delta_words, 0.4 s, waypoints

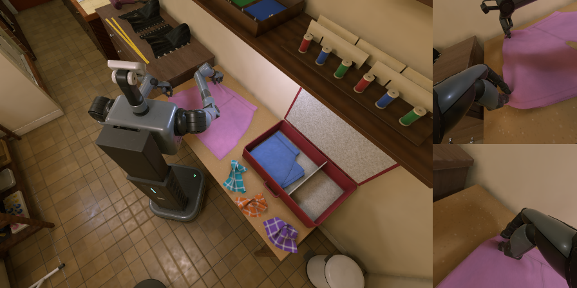R 6 1181 1163, 0 100 0, 77 0 64, 0, tips 17 32 122, 24 48 124, 6 48 121, -14 43 56. L -336 1166 1016, 16 96 -22, -71 -5 -70, 0, tips 13 -43 122, 24 -55 124, 6 -45 63, -14 -42 57. Base. Camera 1218, 0 88 47, 100 0 0

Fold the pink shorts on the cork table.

R right 5 up 19 near 4 tipaway 0t504531486i499482491m500490494r500500500 L right 5 up 22 near 5 tipaway 0t505487495i499515493m500500500r500501500 B500500500
